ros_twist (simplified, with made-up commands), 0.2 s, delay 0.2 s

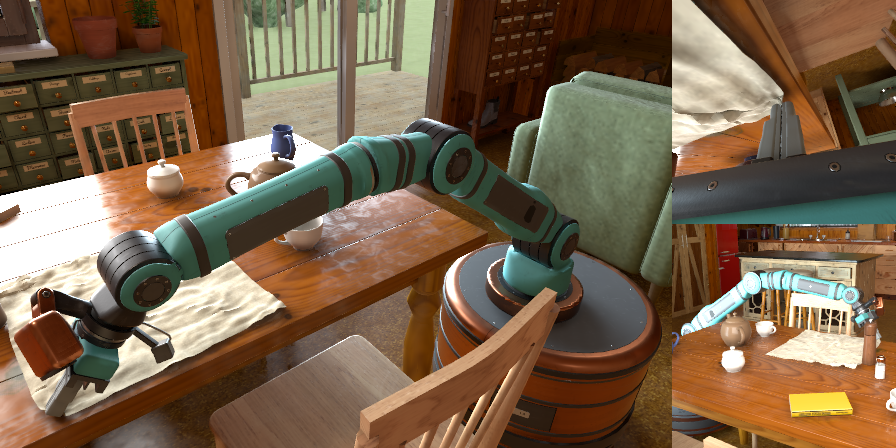R 1181 345 785, 61 9 -78, -10 99 3, 0. Camera 978 909 1331, -29 -82 -49, -94 33 0

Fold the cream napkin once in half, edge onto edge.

twist: {linear: {x: -0.007, y: -0.005, z: 0.023}, angular: {x: 0.09, y: 0.03, z: -0.01}}
gripper: {position: 0.000}
